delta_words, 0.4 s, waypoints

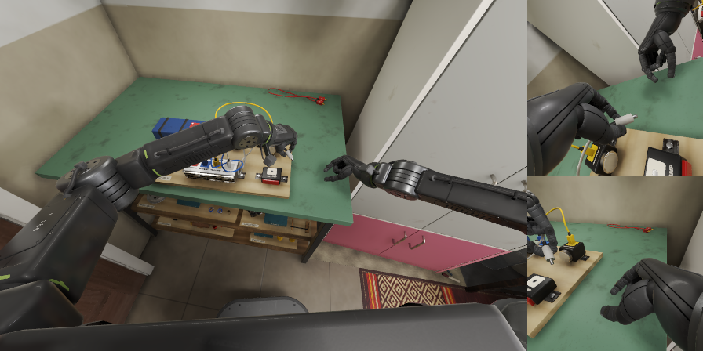R 192 476 360, -68 73 7, 11 1 99, 11, tips 13 22 105, 13 56 105, 6 36 62, -8 34 56, -18 33 50. L 68 423 401, 15 97 17, -80 22 -55, 0, tips 13 -31 104, 13 -50 105, 5 -38 53, -8 -36 47, -19 -35 43. Base. Head -3 53. Camera 532, 0 80 60, 100 0 0

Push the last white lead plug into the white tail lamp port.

R open 1t500500500i500501500m500500500l500500500 L left 22 up 2 near 11 tipaway 15 cw 9 tipleft 11 open 1t501487496i502513495m500500500r500500500l500500500 B500500500 E501500
